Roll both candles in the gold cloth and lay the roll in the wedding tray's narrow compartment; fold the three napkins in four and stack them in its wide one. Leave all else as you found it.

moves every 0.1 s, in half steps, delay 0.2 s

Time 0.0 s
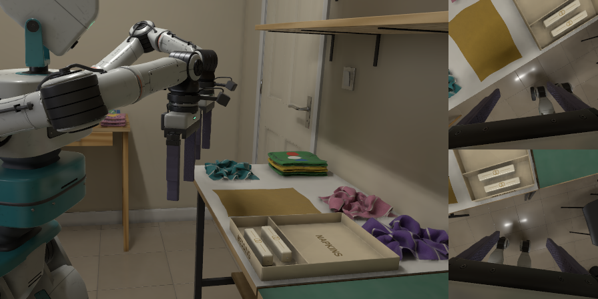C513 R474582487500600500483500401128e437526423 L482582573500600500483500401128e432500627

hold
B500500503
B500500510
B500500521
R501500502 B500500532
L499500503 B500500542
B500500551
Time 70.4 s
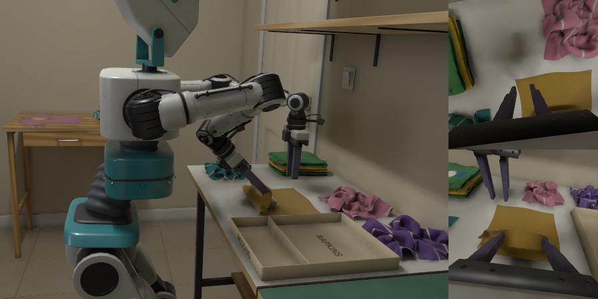C513 R534617603569571515521500402100e524531540 L562616636500600501522501402037e494543667

R519500505
R519500505
R521500504
R521500504
R519500505
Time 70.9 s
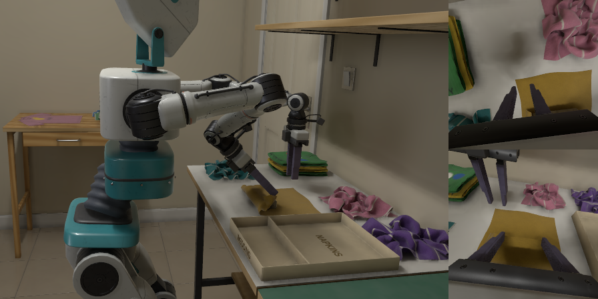C513 R540618604569571515521500402100e524531538 L562616636500600501522501402037e494543667

R518500505
R512502503
hold
R500500500
hold
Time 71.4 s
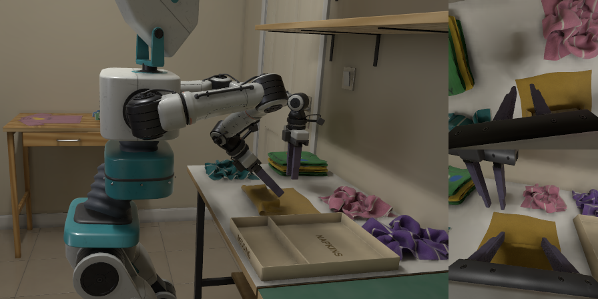C513 R544618605569571515521500402100e525531537 L562616636500600501522501402037e494543667

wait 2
R519492483497500512486
R539486465493500525473
R547482458494500531500
R543482459494500531460
R544480461494500531500
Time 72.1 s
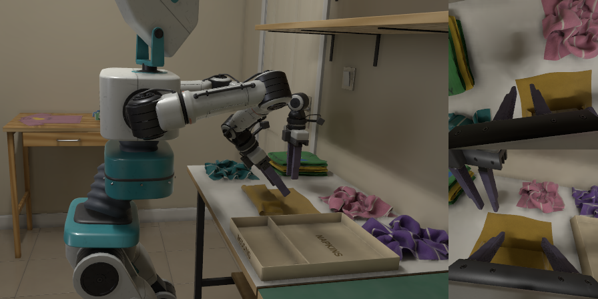C513 R549616601560579513521499402095e526529530 L562616636500600501522501402037e494543667

R544484461494500531491
R542498471493500529500 L504504500
R539512485494500527494 L507508501
R539518490494500527500 L507510501
R539518490492500527494 L507508501
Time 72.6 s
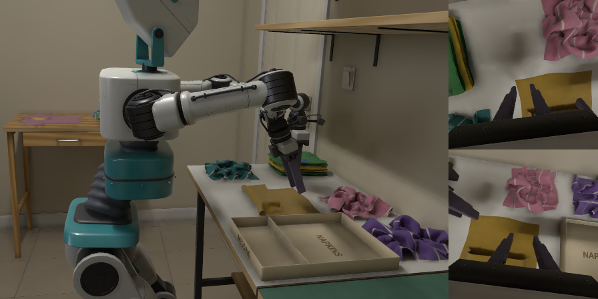C513 R561613591535593508521500402048e527527515 L563616636500600501522501402037e494543667

R539518490492500527500 L507508501498500501500
R537518490494500527494 L507510501
R539516490494500527500 L509510500
R537514490495500524500 L509508500
R522510495497500514500
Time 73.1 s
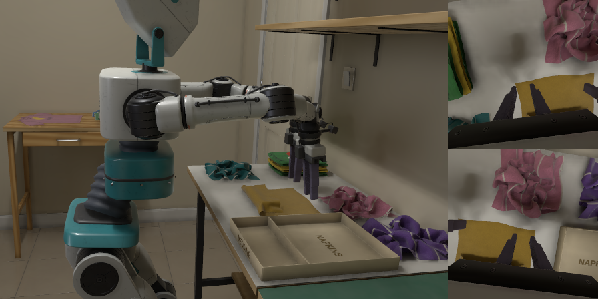C513 R571618589509600502521500402036e529536522 L564619636499600500522500402037e495545665

hold
R504498498
hold
R502502499500500500500 L500502500
R502510499 L502510499
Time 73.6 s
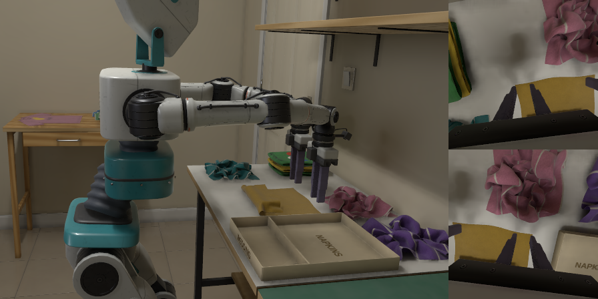C513 R575619588500600500521500402036e528542530 L565620636500600500522500402037e496545664

R503520497 L502520499500502500500
R503524497 L502524499
R503524497 L502524499
R503524497499500498500 L502522499499500498500
R503522497 L502522499
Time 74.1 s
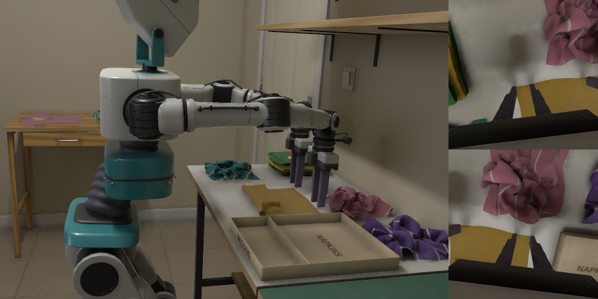C513 R576624587500600500521500402036e528544531 L566624636500600500521500402037e496547663

R502514499 L502514499
hold
hold
hold
R500500500 L500502500
R500504500 L500504500
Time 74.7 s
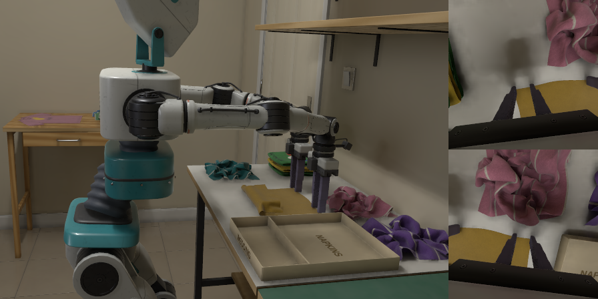C513 R576627587500600500521500402036e528546531 L566627636500600500521500402037e496550663

R500506500 L500506500
R500506500 L500508500
R500506500 L500508500500500500497
R500510500 L500510500500500500509
hold
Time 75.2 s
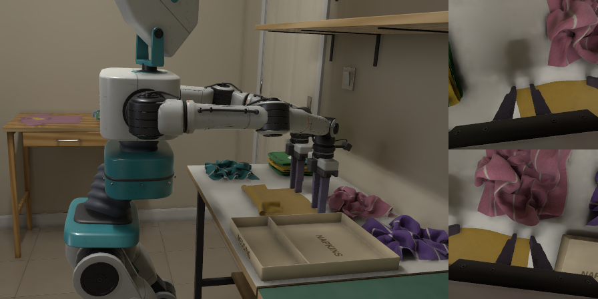C513 R576628587500600500521500402036e528547531 L566628636500600500521500402037e496550663

hold
R500510500500500500495 L500510500500500500497
R501510502 L501510497
R499510503498500501490 L501508497498500501490
R500508504
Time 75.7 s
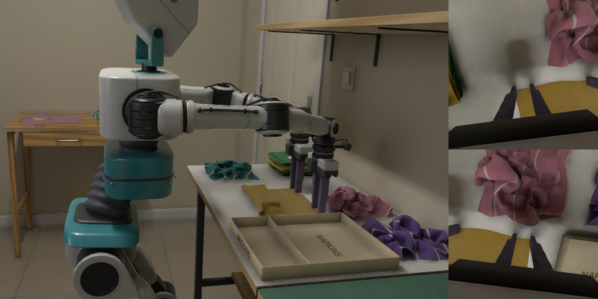C513 R576628587501600500521500402036e528547531 L566628636501600500521500402036e496550662

R500508504500500500490 L501510497500500500490
R501508502500500500494 L500510496500500500494
R501508502500500500490 L500508496500500500490
L500508496
R500510500500500500495 L500510496498500501490
